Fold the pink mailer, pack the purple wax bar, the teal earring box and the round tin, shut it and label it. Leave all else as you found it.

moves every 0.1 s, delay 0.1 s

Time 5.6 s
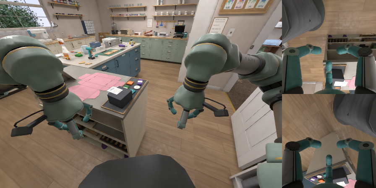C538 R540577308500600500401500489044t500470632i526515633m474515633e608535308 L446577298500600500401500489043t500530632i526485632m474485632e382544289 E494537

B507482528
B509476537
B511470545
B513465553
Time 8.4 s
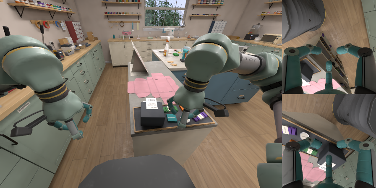C538 R541576308500600501401501489044t500470632i526515633m474515633e609535308 L446577298500600500401500489043t500530632i526485632m474485632e383544289 E494537

B495463511
B495455513
B494449516
B494443518
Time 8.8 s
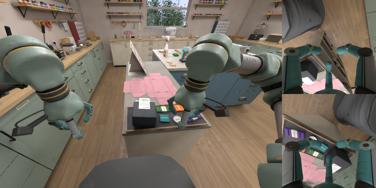C538 R541577308500600500401500489044t500470632i526515633m474515633e609535308 L446577298500600500401500489043t500530632i526485632m474485632e383543289 E494537

B493438520
B492434521
B492431522
B492429522
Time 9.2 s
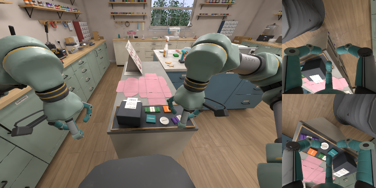C538 R541577308500600500401500489044t500470632i526515633m474515633e609535308 L446577298500600500401500489043t500530632i526485632m474485632e383544289 E494537

B492429522
B492430522
B493431521
B493434520
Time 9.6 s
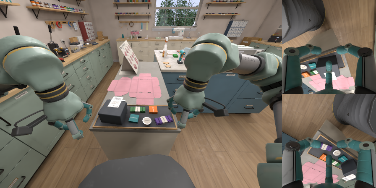C538 R540577308500600500401500489044t500470632i526515633m474515633e608535308 L446577298500600500401500489043t500530632i526485632m474485632e382544289 E494537

B493438519
B494444518
B494450516
B495457514
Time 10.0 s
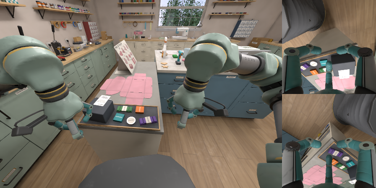C538 R540577308500600500401500489044t500470632i526515633m474515633e607535308 L446577298499600500401499489043t500530632i526485632m474485632e381544289 E494537

B496464512
B497472509
B497480506
B498489503
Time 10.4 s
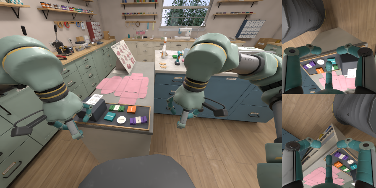C538 R540577308500600500401500489044t500470632i526515633m474515633e607535308 L445577298499600500401499489043t500530632i526485632m474485632e381544288 E494537

B499495503
B500494507
B500488516
B499480525
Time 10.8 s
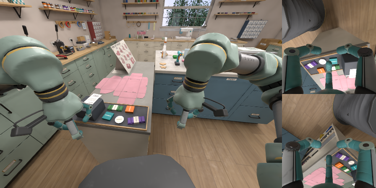C538 R540576308500600500401500489044t500470632i526515633m474515633e608535309 L446577298500600500401500489043t500530632i526485632m474485632e382544289 E494537

B498473533
B499466541
L502498498500500500500 B499460549
B499454556
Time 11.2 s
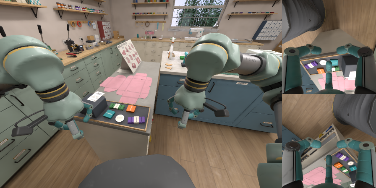C538 R541576308500600501401500489044t500470632i526515633m474515633e609535308 L446577298500600500401500489043t500530632i526485632m474485632e383544289 E494537

B499449562
B499444568
B499440573
B500436576
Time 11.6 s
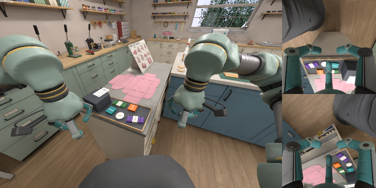C538 R541576308500600500401500489044t500470632i526515633m474515633e609535308 L446577298500600500401500489043t500530632i526485632m474485632e382544289 E494537

B500434580
B500432583
B500431584
B500430584
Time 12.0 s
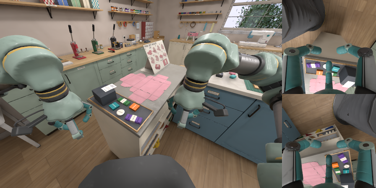C538 R540577308500600500401500489044t500470632i526515633m474515633e608535309 L446577298500600500401500489043t500530632i526485632m474485632e382544289 E494537

B500430584
B500431584
B500433582
B500436578
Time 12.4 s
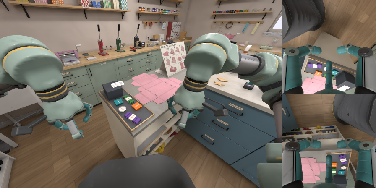C538 R540577308500600500401500489044t500470632i526515633m474515633e608535309 L446577298500600500401500489043t500530632i526485632m474485632e382544289 E494537

B500439574
B500443570
B500447564
B499452558
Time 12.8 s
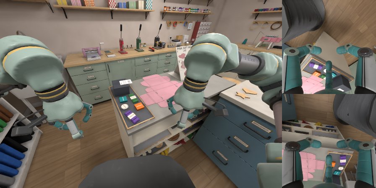C538 R540577308500600500401500489044t500470632i526515633m474515633e607535309 L446577298500600500401500489043t500530632i526485632m474485632e381544289 E494537

B499457551
B499464544
B499470536
B499477528
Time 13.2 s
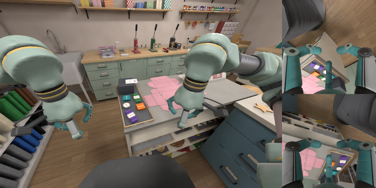C538 R540577308500600500401500489044t500470632i526515633m474515633e607535308 L446577298500600500401500489043t500530632i526485632m474485632e381544289 E494537

B499484520
B499491511
B499495504
B500492501
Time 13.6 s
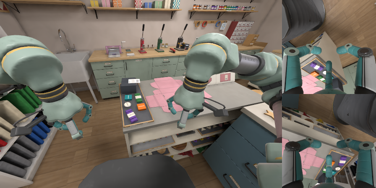C538 R540577308500600500401500489044t500470632i526515633m474515633e607535308 L445577298500600500401500489043t500530632i526485632m474485632e381544288 E494537

B500484502
B500474503
B500464504
L506498499 B500455505
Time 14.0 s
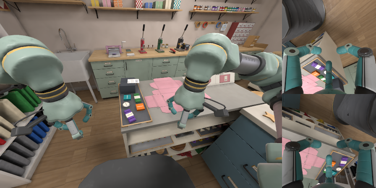C538 R541576308501600500401501489044t500470632i526515633m474515633e610535308 L446577298501600500401501489043t500530632i526485632m474485632e384544289 E494537

B500448507
B500442508
B500437508
B500433508
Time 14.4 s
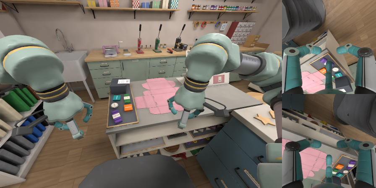C538 R541577308500600500401500489044t500470632i526515633m474515633e609535308 L446577298500600500401500489043t500530632i526485632m474485632e382544289 E494537

B501431508
B501430509
B500430509
B500432508
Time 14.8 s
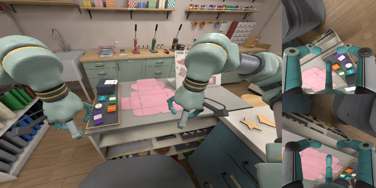C538 R540577308500600500401500489044t500470632i526515633m474515633e608535308 L446577298500600500401500489043t500530632i526485632m474485632e382544289 E494537

B500435508
B500440507
B500446507
B500453506
